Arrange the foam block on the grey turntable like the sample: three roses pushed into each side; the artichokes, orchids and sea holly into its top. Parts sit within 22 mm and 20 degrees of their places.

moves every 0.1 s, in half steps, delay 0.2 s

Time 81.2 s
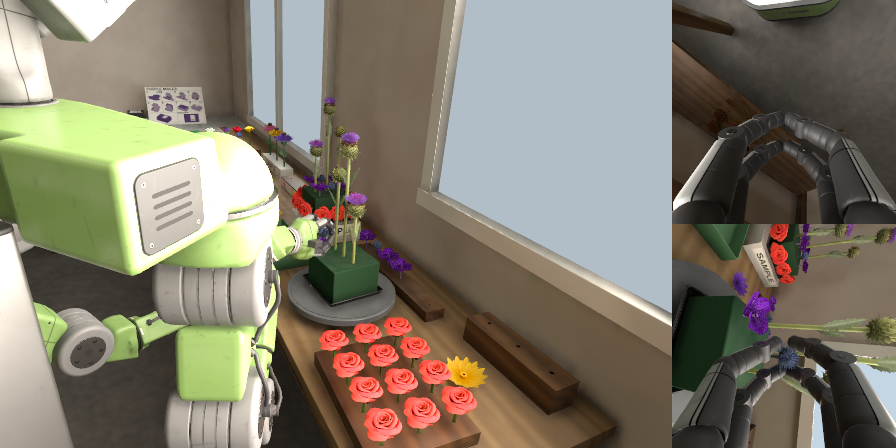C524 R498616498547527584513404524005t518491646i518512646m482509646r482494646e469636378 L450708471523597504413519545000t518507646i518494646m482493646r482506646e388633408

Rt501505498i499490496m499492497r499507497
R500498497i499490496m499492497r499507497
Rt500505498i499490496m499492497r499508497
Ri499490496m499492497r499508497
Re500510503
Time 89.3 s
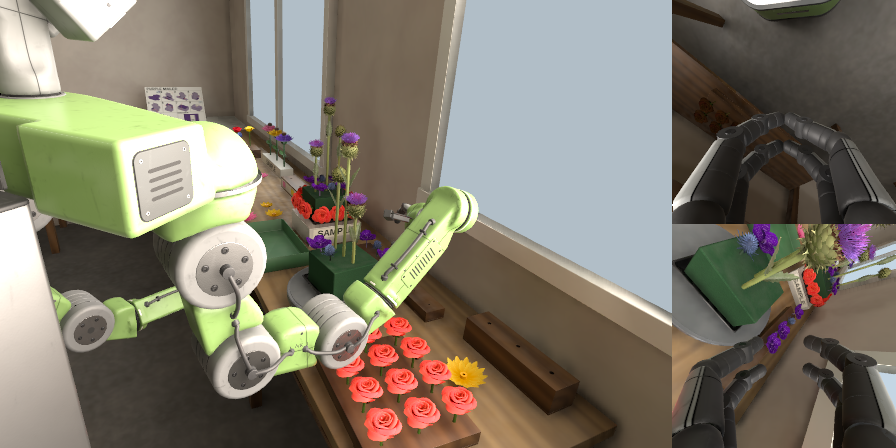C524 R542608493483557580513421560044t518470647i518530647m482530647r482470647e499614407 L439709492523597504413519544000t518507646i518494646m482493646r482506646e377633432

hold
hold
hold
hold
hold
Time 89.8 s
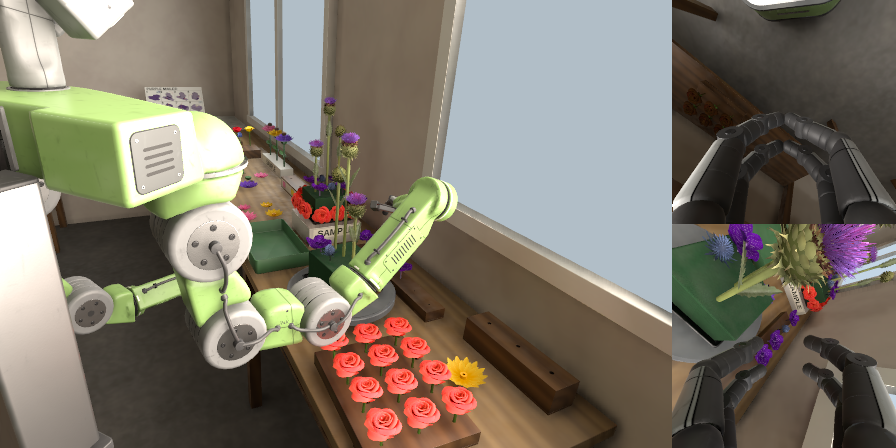C524 R540608497483557581514420559044t518470647i518530647m482530647r482470647e496614411 L437708497523597505413518545000t518507646i518494646m482493646r482506646e375633436

hold
hold
Li500504499
R500496493
hold
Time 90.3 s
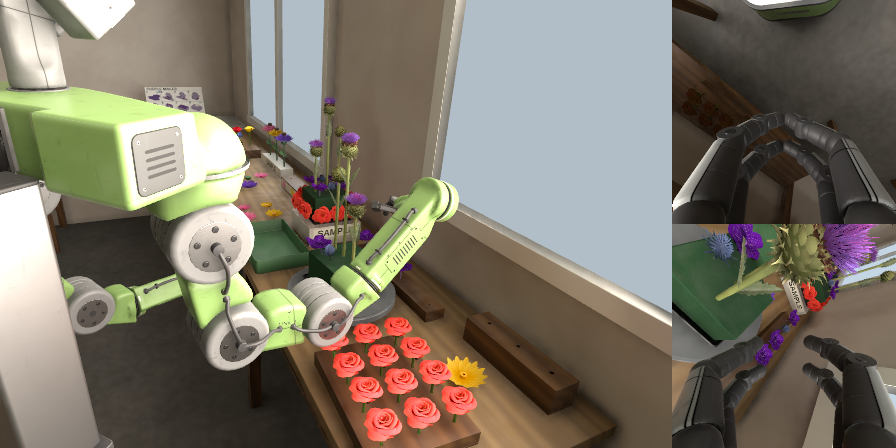C524 R539608499483557580513421559044t518470647i518530647m482530647r482470647e496614412 L436709499523597504412519545000t518507646i518494646m482493646r482506646e375633436

R502508503503498498500
R511528512509494496500
R521550519518492494500
R533570525524488492500
R544590530527488490500
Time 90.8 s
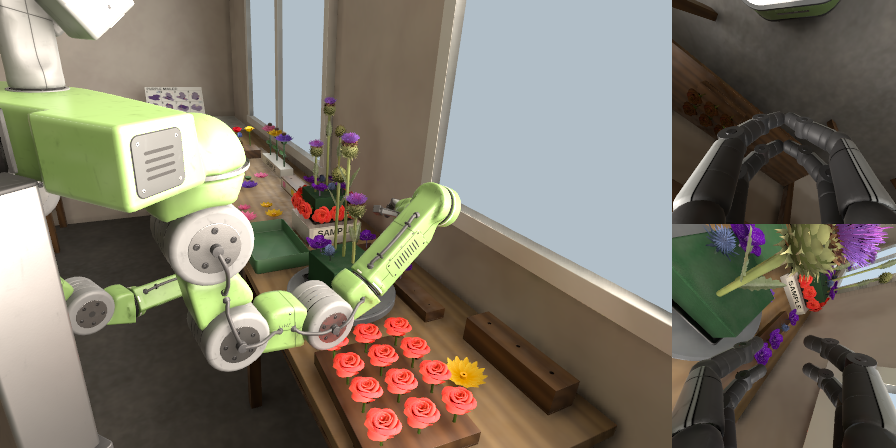C524 R541612500481554582510418556044t518470647i518530647m482530647r482470647e497618411 L436708498523597504413519545000t518507646i518494646m482493646r482506646e375633436

R551606537530490490500
R550606538527494490500
R543594533522498489500
R533572525515500489500
R523552518510502490500
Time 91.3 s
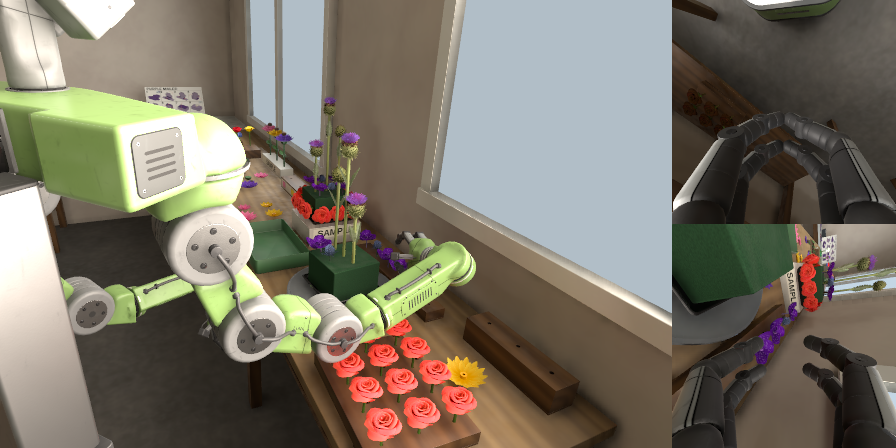C524 R554637510476534591499406535044t518470647i518530647m482530647r482470647e503623413 L437708498523597504412519545000t518507646i518494646m482493646r482506646e375633436

R513530511
R502512503502502496500
hold
hold
hold
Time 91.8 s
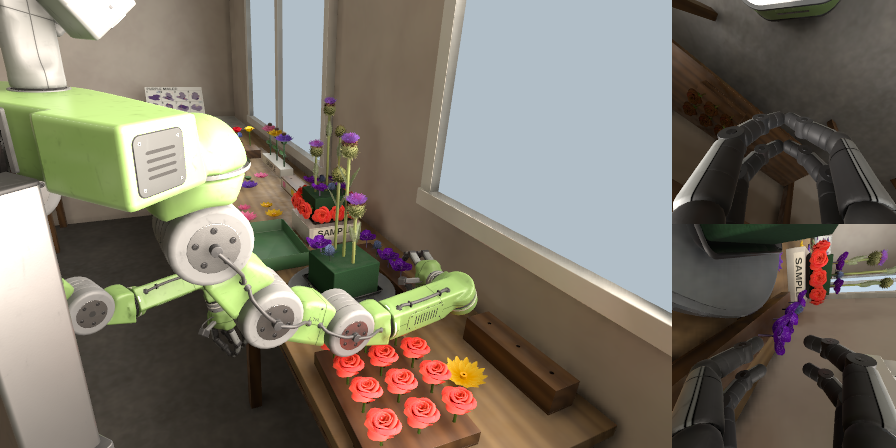C524 R559647514479529593494404528044t518470647i518530647m482530647r482470647e506622415 L437708498523597504412519545000t518507646i518494646m482493646r482506646e375633436

hold
hold
R497496500
hold
R496496501
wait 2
R492504513t500503500i500498500m500497500r500503500
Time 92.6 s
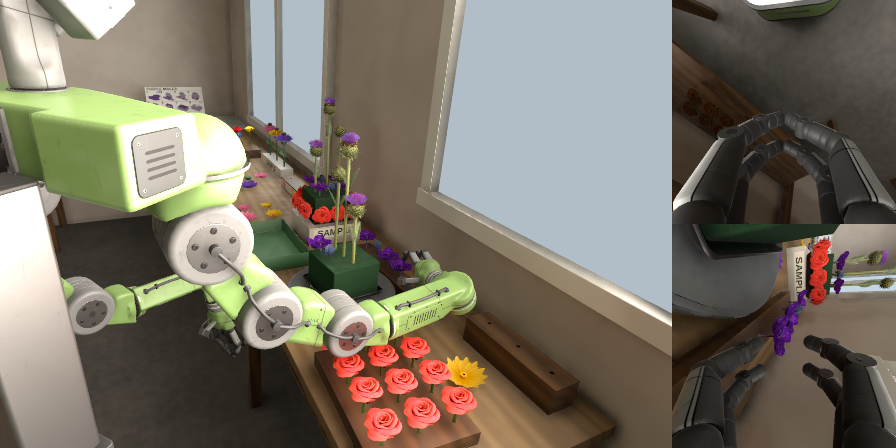C524 R558647514479529593494404528044t518470647i518530647m482530647r482470647e506622415 L437708498523597504412519545000t518507646i518494646m482493646r482506646e375633436

R487510527t500506500i500495500m500494500r500505500
R484514539r500505500
R483514545t500506500i500495500m500494500r500505500
R485512541t500506500i500495500m500494500r500505500
R487510534t500506500i500495500m500494500r500505500
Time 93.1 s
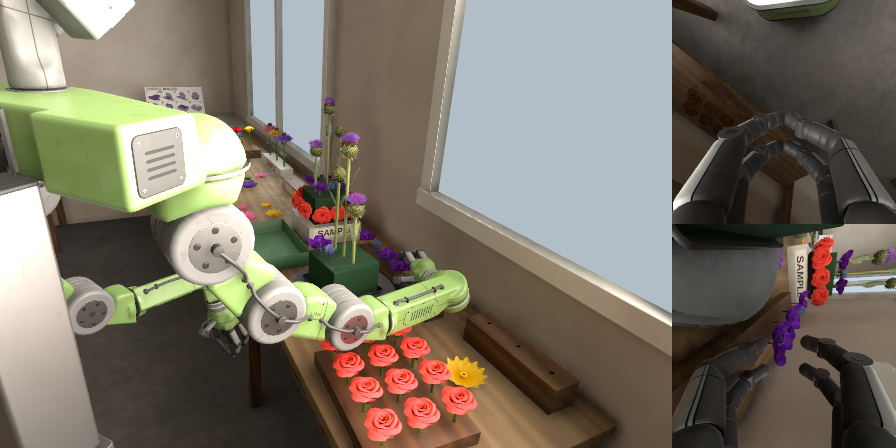C524 R556650522479529593494404528033t518476647i518525647m482524647r482475647e506620420 L437708498523597504412519545000t518507646i518494646m482493646r482506646e375633436

R491504521t500506500i500495500m500494500r500505500 Lm500504499
R494500509t500506500i500495500m500494500r500505500
R497500502t500506500i500495500m500494500r500505500
Rt500506500i500495500m500494500r500506500 Lm500504498
R497496500t500501500i500499500m500497500r500506500
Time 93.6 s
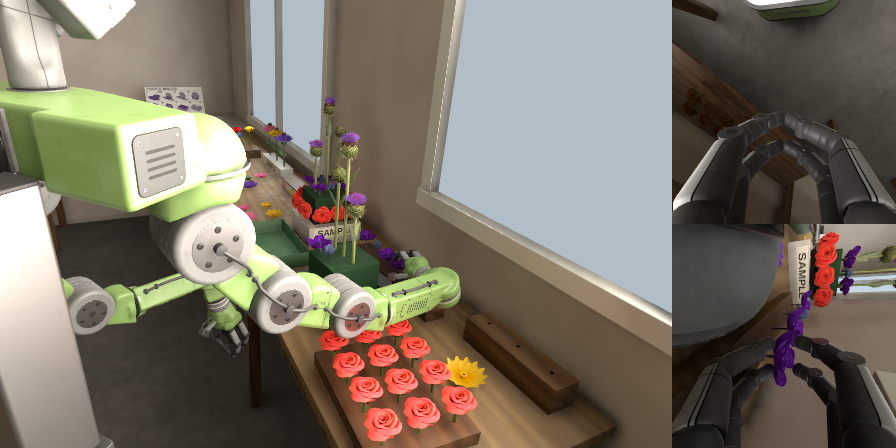C524 R554652527479529593494404528018t518485647i518519647m482516647r482482647e507618423 L437708498523597504412519545000t518507646i518494646m482493646r482506646e375633436

R497494500t500501499m500499500r500506500
R497484500t500506497i500494498m500493497r500505498
R497472500t500509497i500491497m500491496r500507497
R496464498
R496460498t500507498
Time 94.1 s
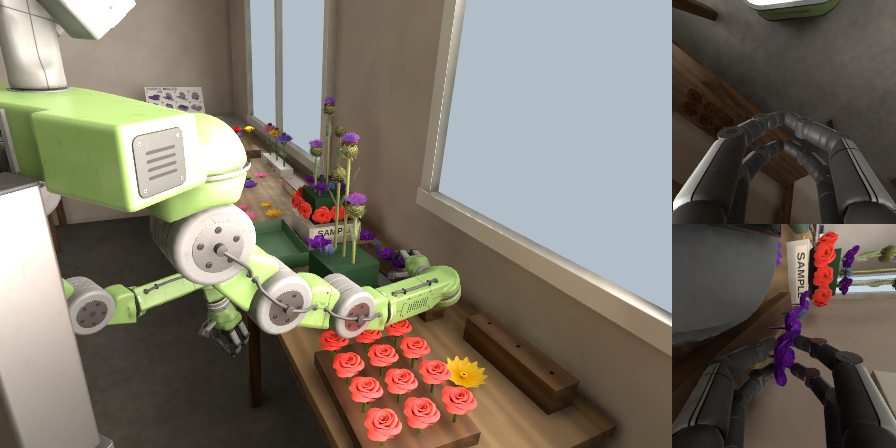C524 R555649528479529593494404528016t518486647i518518647m482514647r482485647e507618423 L437708498523597504412519545000t518507646i518494646m482494646r482506646e375633436

R496462498r500506497
R496468498
R497480500
hold
hold
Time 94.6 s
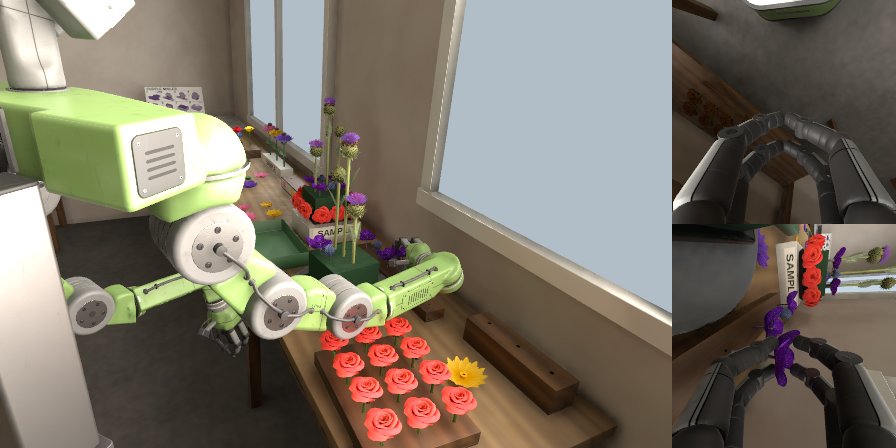C524 R554641527479529593493404529015t518487647i518518647m482514647r482485646e506618422 L437708498523597504412519545000t518507646i518494646m482494646r482506646e375633436

Lr500497498
R498494497t500507497i500489496m500489496r500508497 L498498497500500503500m500503498
R496480495499504498500t500510495i500485494m500485494r500512495 L496500491498496511500
R498464494496508498500t500511496i500484494r500513495 L493502483498492521500m500503499
R497446492493512497500 L485506466503486532500
R497432490492512496500 L478508449511480536500
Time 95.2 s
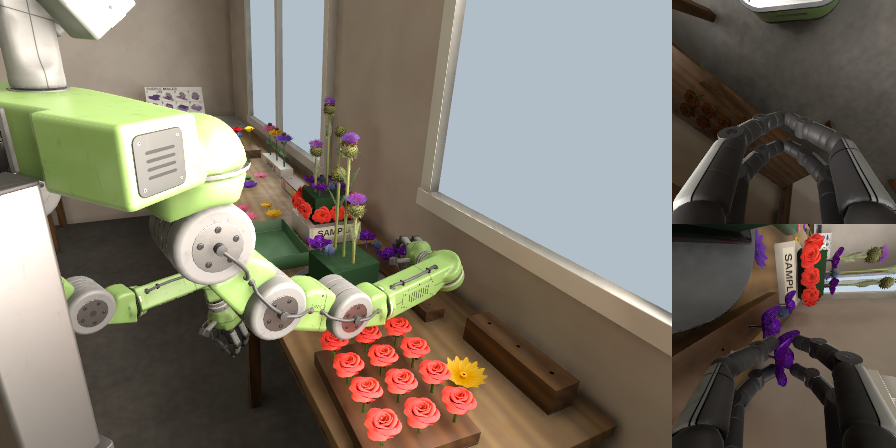C524 R554639527481530593494405530014t518487647i518517647m482514647r482486646e504619421 L436709497517598504411514543000t518507646i518494646m482494645r482507646e377632437

R498424484494512495500 L475510439520478520500
R501422482495510496500 L478510442524480502500
R507434483 L485506462516488495500
R513450488500500500500
R511474495501498502500
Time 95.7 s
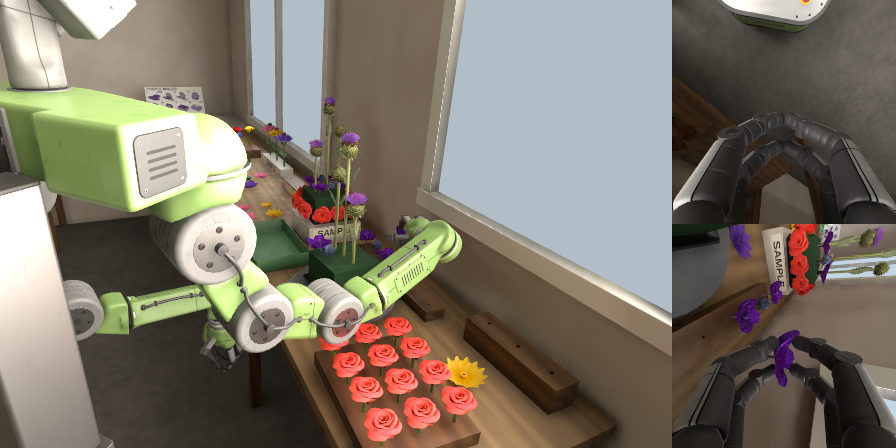C524 R556621523492536593494407536014t518487647i518517647m482514647r482486646e502617420 L430711484498598519404493526000t518507646i518494646m482494646r482507646e370632428

hold
hold
hold
hold
hold
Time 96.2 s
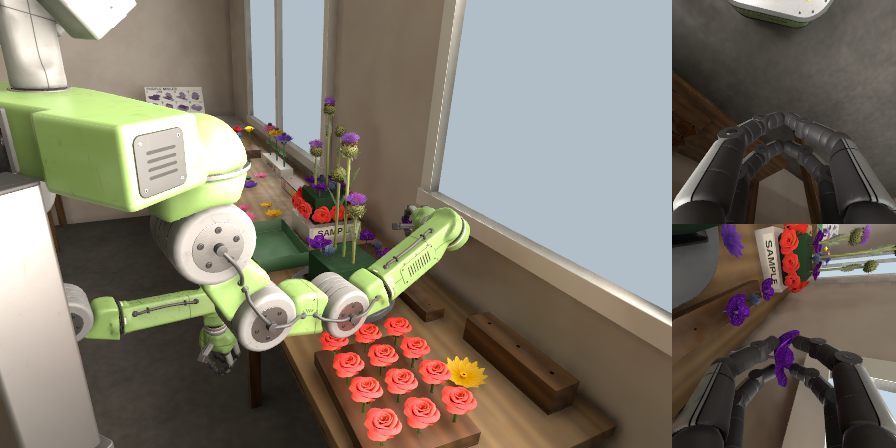C524 R558617523491536593495407535014t518487647i518517647m482514647r482486646e504615420 L431711484498598520404493526000t518507646i518494646m482494646r482507646e370633427

L497498500
R497498500
hold
hold
B500502498
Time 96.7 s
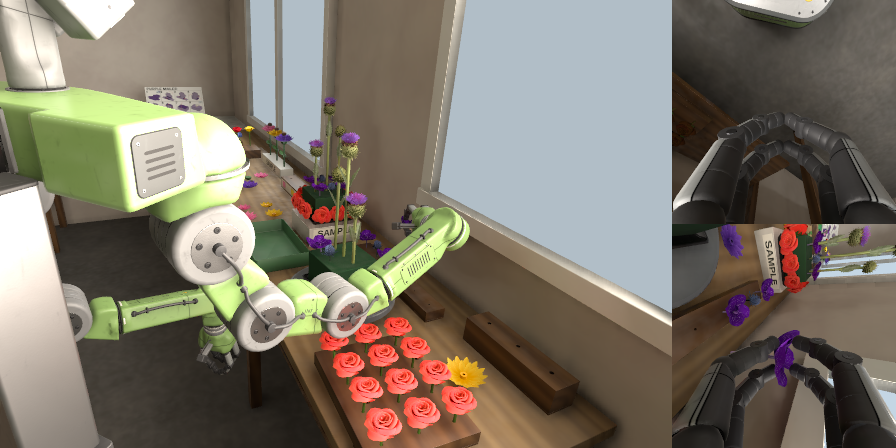C524 R557617522491536593495407535014t518487647i518517647m482514647r482486646e504615420 L430711484499598520404493526000t518507646i518494646m482494646r482507646e370632427

B500506491
Lr500496499 B500512480
B500519469
B500526460
L494500499 B500531451
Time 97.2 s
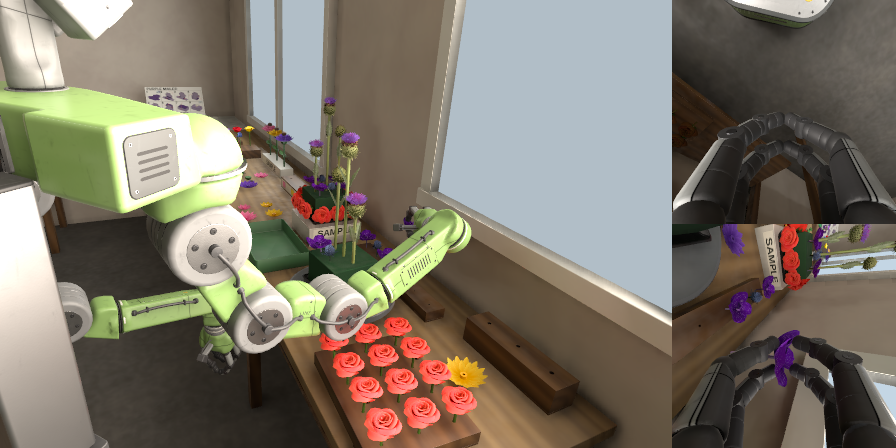C524 R561617516496536593497407535014t518487647i518517647m482514647r482486646e501615416 L431711484499598520405493531000t518507646i518494646m482493646r482507646e368632431

B500536442
B501540435
B501544430
B501547425
B501549422
